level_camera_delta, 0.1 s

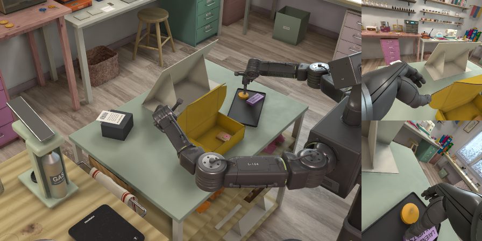R 341 1156 1722, -5 100 0, 8 1 100, 78, tips 13 -6 105, 18 85 105, 3 85 105, -10 85 102, -23 84 88. L -26 996 1278, 49 71 51, 73 -1 -68, 26, tips 12 -20 104, 18 -59 105, 3 -58 105, -11 -59 102, -23 -61 92. Base. Camera 2027, 1 62 78, 100 -1 0

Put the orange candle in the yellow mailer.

R500519506501518502499t500500500i500500500m500500499r500500500l500500500 L500500500500500500501t500500500i500500500m500500500r500500500l500499500 B500500500
